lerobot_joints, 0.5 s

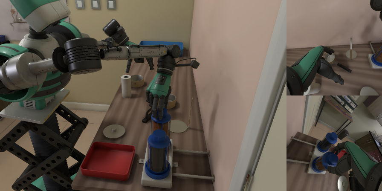R joints 118 10 -117 63 101 -113 151, 557 -136 203, 0 0 -100, -30 -95 0, 52, tips 15 14 124, 23 80 125, 6 80 125, -10 40 66, -22 39 60. L joints 69 48 -44 137 51 -108 96, 441 122 260, 15 -31 -94, -90 -43 0, 96, tips 15 12 123, 23 -106 124, 6 -106 125, -10 -40 66, -21 -39 60. Torso joints 236. Base. Camera 571 -840 656, -10 87 -48, 99 12 0
{"right_j1.pos": 117.9, "right_j2.pos": 10.1, "right_j3.pos": -117.0, "right_j4.pos": 62.9, "right_j5.pos": 101.4, "right_j6.pos": -112.6, "right_j7.pos": 151.1, "right_grip.pos": 54, "right_thumb_x.pos": 15.1, "right_thumb_y.pos": 13.6, "right_thumb_z.pos": 124.1, "right_index_x.pos": 23.5, "right_index_y.pos": 80.2, "right_index_z.pos": 124.9, "right_middle_x.pos": 6.2, "right_middle_y.pos": 80.1, "right_middle_z.pos": 125.4, "right_ring_x.pos": -9.6, "right_ring_y.pos": 40.2, "right_ring_z.pos": 65.9, "right_little_x.pos": -21.7, "right_little_y.pos": 39.1, "right_little_z.pos": 60.0, "left_j1.pos": 69.5, "left_j2.pos": 48.2, "left_j3.pos": -43.7, "left_j4.pos": 136.6, "left_j5.pos": 50.9, "left_j6.pos": -108.0, "left_j7.pos": 95.6, "left_grip.pos": 100, "left_thumb_x.pos": 15.1, "left_thumb_y.pos": 12.3, "left_thumb_z.pos": 123.0, "left_index_x.pos": 23.3, "left_index_y.pos": -105.5, "left_index_z.pos": 124.3, "left_middle_x.pos": 5.9, "left_middle_y.pos": -106.2, "left_middle_z.pos": 125.3, "left_ring_x.pos": -10.0, "left_ring_y.pos": -40.4, "left_ring_z.pos": 66.2, "left_little_x.pos": -20.9, "left_little_y.pos": -39.4, "left_little_z.pos": 59.8, "t1.pos": 235.7, "forward.pos": 0.0, "left.pos": 0.0, "turn_left.pos": 0.0}

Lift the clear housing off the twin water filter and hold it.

{"right_j1.pos": 117.3, "right_j2.pos": 4.2, "right_j3.pos": -123.9, "right_j4.pos": 50.1, "right_j5.pos": 114.5, "right_j6.pos": -115.2, "right_j7.pos": 161.2, "right_grip.pos": 54, "right_thumb_x.pos": 15.3, "right_thumb_y.pos": 13.6, "right_thumb_z.pos": 124.1, "right_index_x.pos": 23.5, "right_index_y.pos": 80.4, "right_index_z.pos": 124.8, "right_middle_x.pos": 6.2, "right_middle_y.pos": 80.2, "right_middle_z.pos": 125.2, "right_ring_x.pos": -9.6, "right_ring_y.pos": 40.3, "right_ring_z.pos": 65.7, "right_little_x.pos": -21.4, "right_little_y.pos": 39.1, "right_little_z.pos": 59.5, "left_j1.pos": 69.6, "left_j2.pos": 48.4, "left_j3.pos": -43.8, "left_j4.pos": 136.6, "left_j5.pos": 51.1, "left_j6.pos": -107.8, "left_j7.pos": 95.7, "left_grip.pos": 100, "left_thumb_x.pos": 15.0, "left_thumb_y.pos": 12.0, "left_thumb_z.pos": 123.1, "left_index_x.pos": 23.1, "left_index_y.pos": -105.6, "left_index_z.pos": 124.2, "left_middle_x.pos": 6.0, "left_middle_y.pos": -106.2, "left_middle_z.pos": 125.3, "left_ring_x.pos": -9.9, "left_ring_y.pos": -40.5, "left_ring_z.pos": 66.8, "left_little_x.pos": -20.6, "left_little_y.pos": -39.5, "left_little_z.pos": 59.7, "t1.pos": 235.7, "forward.pos": 0.1, "left.pos": 0.0, "turn_left.pos": 0.0}
